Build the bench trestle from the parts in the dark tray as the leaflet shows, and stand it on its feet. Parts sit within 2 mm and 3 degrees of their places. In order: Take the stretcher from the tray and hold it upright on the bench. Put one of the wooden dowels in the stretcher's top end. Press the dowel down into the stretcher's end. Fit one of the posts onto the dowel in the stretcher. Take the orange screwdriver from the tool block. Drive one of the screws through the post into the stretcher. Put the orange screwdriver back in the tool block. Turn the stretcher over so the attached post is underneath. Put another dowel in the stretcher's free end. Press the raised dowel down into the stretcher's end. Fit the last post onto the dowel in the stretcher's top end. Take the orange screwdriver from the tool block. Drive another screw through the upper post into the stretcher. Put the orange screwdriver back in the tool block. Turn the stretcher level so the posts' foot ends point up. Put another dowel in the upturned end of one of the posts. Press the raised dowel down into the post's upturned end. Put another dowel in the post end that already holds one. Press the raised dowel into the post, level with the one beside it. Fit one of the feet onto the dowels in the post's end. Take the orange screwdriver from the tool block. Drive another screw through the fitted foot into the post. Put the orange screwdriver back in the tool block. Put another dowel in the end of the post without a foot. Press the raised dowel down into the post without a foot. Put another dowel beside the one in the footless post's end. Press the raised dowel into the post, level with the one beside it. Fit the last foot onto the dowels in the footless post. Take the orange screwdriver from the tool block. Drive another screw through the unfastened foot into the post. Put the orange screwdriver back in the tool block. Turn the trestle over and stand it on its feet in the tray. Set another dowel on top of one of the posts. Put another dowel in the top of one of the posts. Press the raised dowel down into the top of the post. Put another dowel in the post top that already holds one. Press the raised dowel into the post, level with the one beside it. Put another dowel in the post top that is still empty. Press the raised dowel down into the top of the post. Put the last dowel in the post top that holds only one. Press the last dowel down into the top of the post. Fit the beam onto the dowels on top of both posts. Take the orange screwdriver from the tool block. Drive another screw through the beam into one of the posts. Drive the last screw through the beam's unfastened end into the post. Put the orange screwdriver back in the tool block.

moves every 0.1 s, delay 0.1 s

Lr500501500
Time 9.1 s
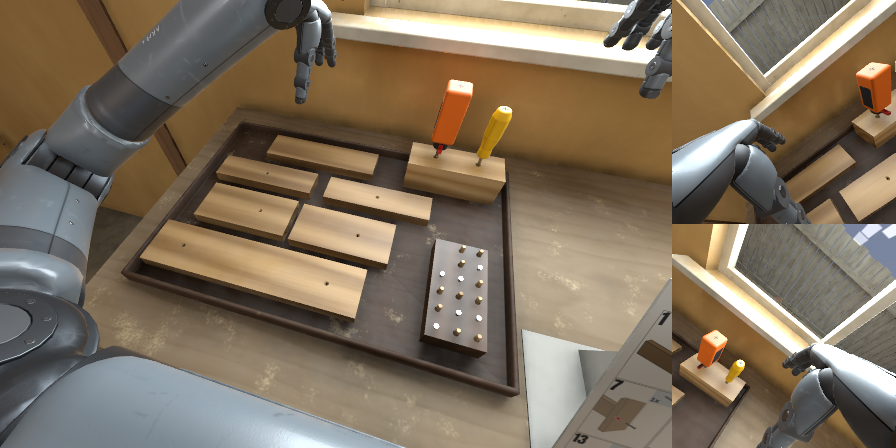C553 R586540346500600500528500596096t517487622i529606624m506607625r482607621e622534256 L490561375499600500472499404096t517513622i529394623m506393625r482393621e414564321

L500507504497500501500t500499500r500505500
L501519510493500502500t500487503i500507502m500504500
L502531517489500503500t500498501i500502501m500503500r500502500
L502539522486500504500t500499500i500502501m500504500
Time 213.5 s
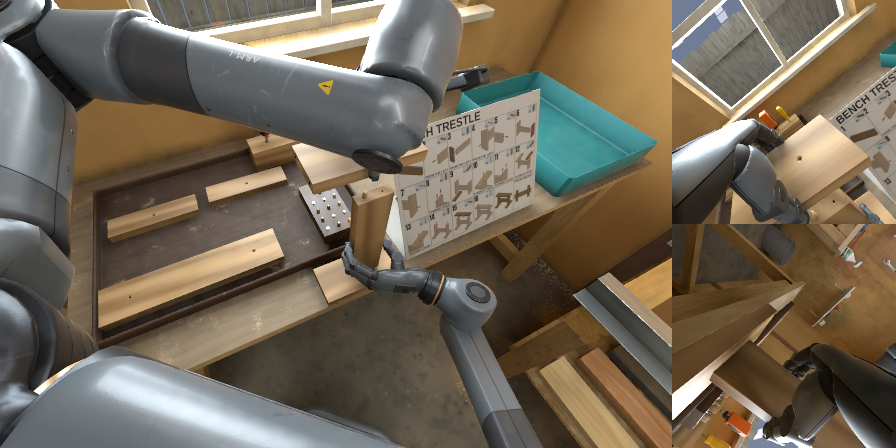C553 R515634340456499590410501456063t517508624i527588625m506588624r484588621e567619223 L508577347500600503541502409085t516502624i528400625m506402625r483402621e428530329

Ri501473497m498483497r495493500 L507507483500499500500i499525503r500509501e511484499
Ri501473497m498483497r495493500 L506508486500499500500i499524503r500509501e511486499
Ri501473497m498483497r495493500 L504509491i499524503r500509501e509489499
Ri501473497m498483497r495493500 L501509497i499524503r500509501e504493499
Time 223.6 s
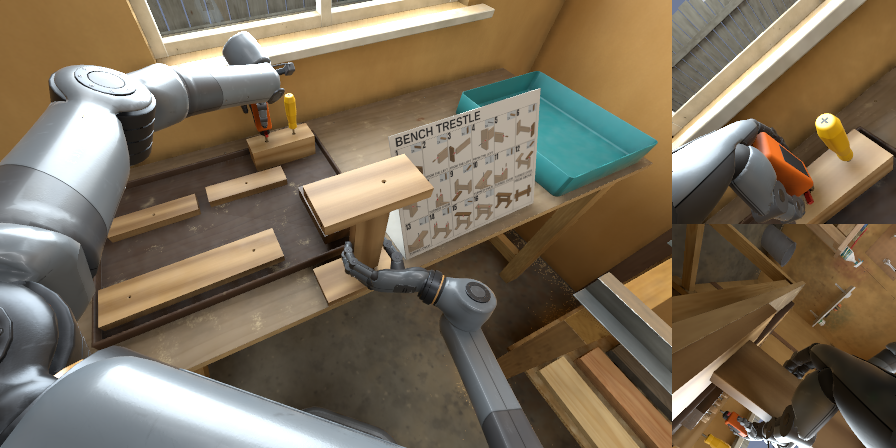C553 R514634340456499590410501456063t517508624i527588625m506588624r484588621e567619224 L446623438500600497539497408062t517492623i527414625m506414625r484414621e433550331

Ri501473497m498483497r495493500
Ri501473497m498483497r495493500 Lt500499501i500501500m500502500r500502500
Ri501473497m498483497r495493500 Lt500499500i500504500m500505500r500505500
Ri501473497m498483497r495493500
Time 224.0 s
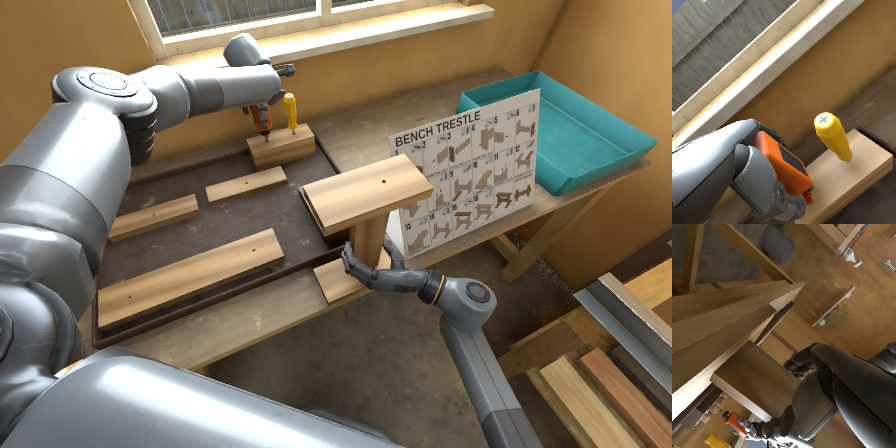C553 R514634340456499590410501456063t517508624i527588625m506588624r484588621e567619224 L446623438500600497539497408062t517492623i527414625m506414625r484414621e433550332

Ri501473497m498483497r495493500 Lt500501500i500504500m500505500r500505500
Ri501473497m498483497r495493500 Lt500501500i500505500m500505500r500505500
Ri501473497m498483497r495493500 Li500505500m500505500r500505500
Ri501473497m498483497r495493500 Li500505500m500506500r500505500
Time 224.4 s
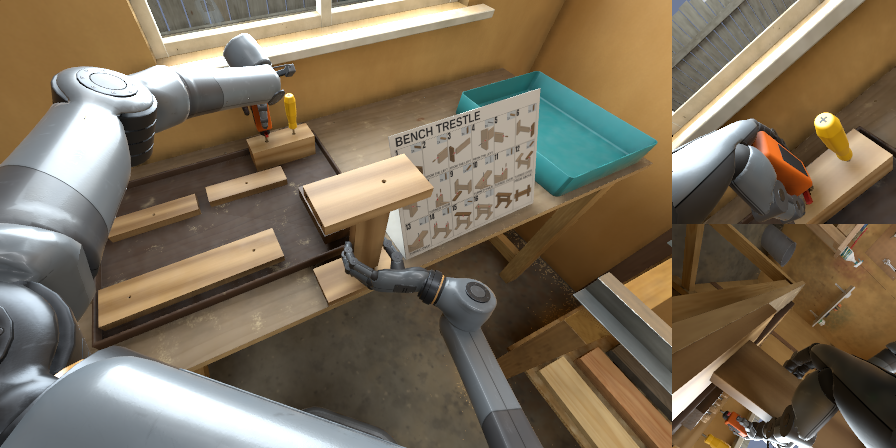C553 R514634340456499590410501456063t517508624i527588625m506588624r484588621e567619224 L446623438500600497539497408055t516493624i527420625m506422625r485422621e433550332

Ri501473497m498483497r495493500 Li499505500m500506500r500505500
Ri501473497m498483497r495493500 Li499505500m500506500r500505500
Ri501473497m498483497r495493500 Li499506500m500500499r500505500
Ri501473497m498483497r495493500 Lt500494500i500503499m500503499r500505500
